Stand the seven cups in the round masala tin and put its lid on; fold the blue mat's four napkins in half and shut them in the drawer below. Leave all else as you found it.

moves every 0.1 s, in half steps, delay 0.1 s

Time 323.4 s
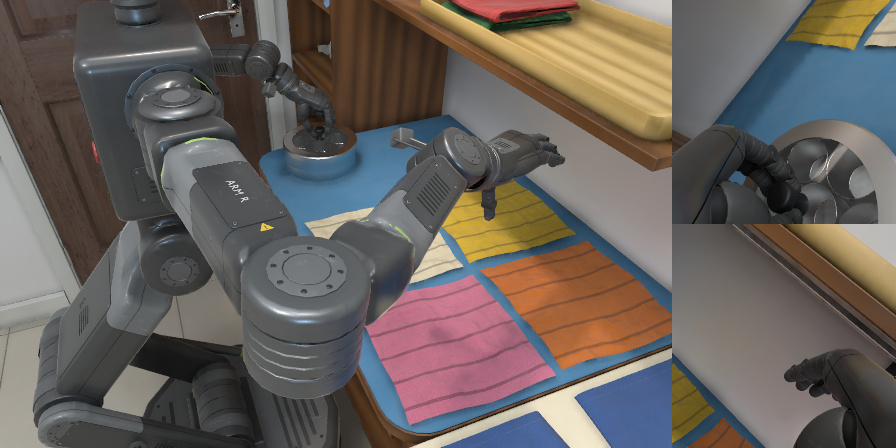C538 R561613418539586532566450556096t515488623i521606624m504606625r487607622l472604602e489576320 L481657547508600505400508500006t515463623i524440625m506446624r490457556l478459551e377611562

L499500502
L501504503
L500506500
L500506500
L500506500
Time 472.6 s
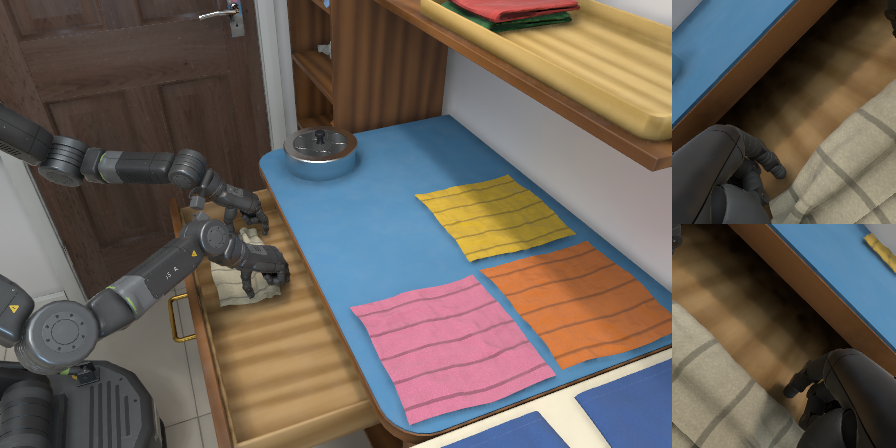C538 R455702459505600503587495549047t515505625i515590626m506543574r490540566l479539560e391648378 L439702505505600502402505483037t515489624i515417625m507456574r490459566l479461559e335655517

R510502502 L509502504
L504504502501500498500t500498500
hold
Rt500502500
R501504498501500498500
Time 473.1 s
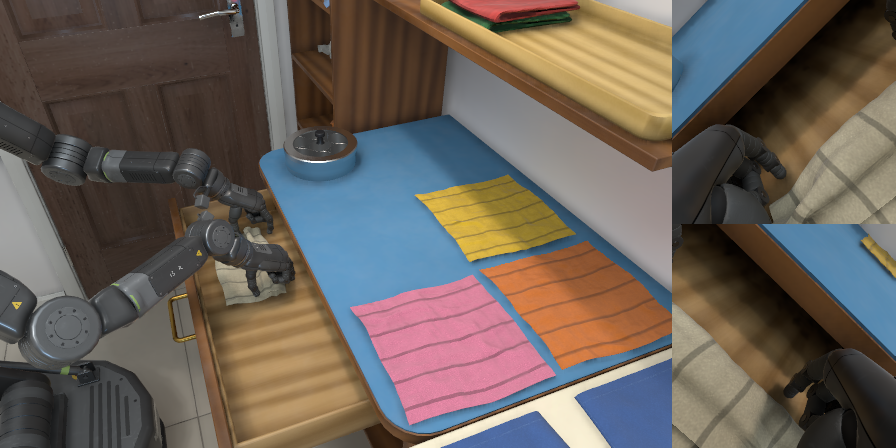C538 R457702459506600503587494549047t515505624i515590626m506543574r490540566l479539560e391648379 L440702506506600501402506483039t515490625i515417625m507456574r490459566l479461559e336654516

hold
Rt500502500
R499502497t500504500i500498500 L497502501i500503500
R499498497t500509500i500493500 L497500501t500492500i500508500
R500492500t500512500i500489500 L499494502t500489500i500512500e498496510
R500484500t500512500i500489500 L499486502t500489500i500512500
R500476500t500510500i500489500 L498478499t500490500i500505500
R498476499t500509500i500488500 L499476497t500497500i500504500
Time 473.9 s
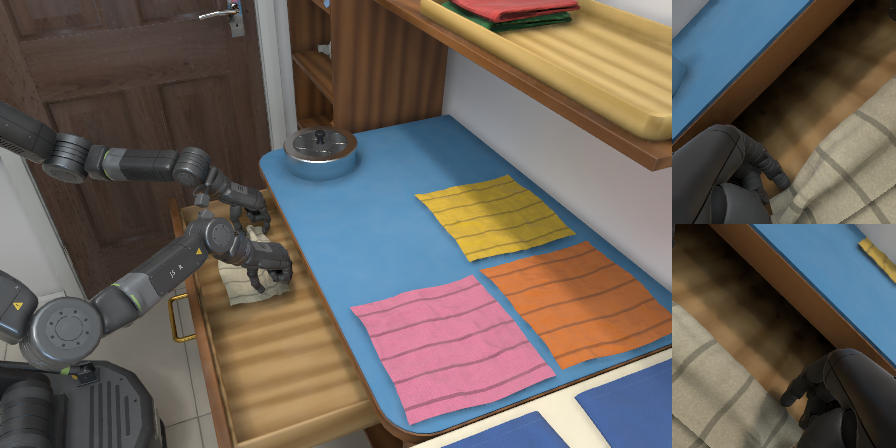C538 R457699459506600503587493549027t515518624i515576626m506543574r490540566l479539560e392647378 L441700506506600501402506483020t515478625i515430626m507457574r490459566l479461559e336654518

R496480498t500507500i500494500 L498478499t500496500
R496488500t500502500i500495500 L498486499t500498499i500505499
R496494500499500502500t500502500 L496492498499502502500t501490498i501511498m500500497r500500498l500500498
R494496499t501503499i501493498m500500499r500500499l500500499 L494496498t500499500i499500500m499500500r500500501l501500500
R494496498499500502500t500501500i500499500m499500500r499500500l501500500 L494496499499500502500i500497501l500500501
